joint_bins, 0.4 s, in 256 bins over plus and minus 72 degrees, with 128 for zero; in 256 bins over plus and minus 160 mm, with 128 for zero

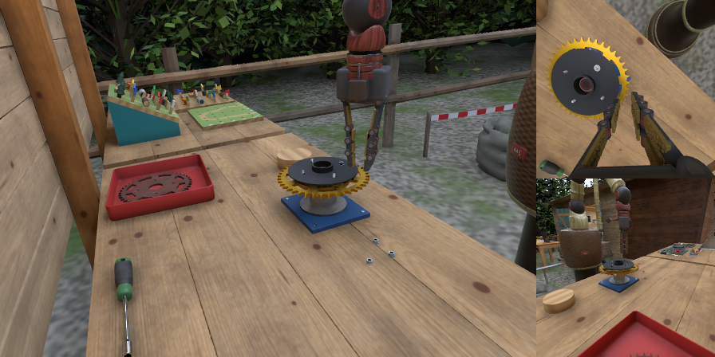R joints -18 25 36 80 -1 38 -50, 612 187 159, 1 -1 -100, -93 37 -1, 23. Torso joints 391. Base. Camera 715 882 435, 12 -90 -41, -99 -10 -8

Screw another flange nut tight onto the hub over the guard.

118 134 129 125 128 124 151 44 128 128 128 128
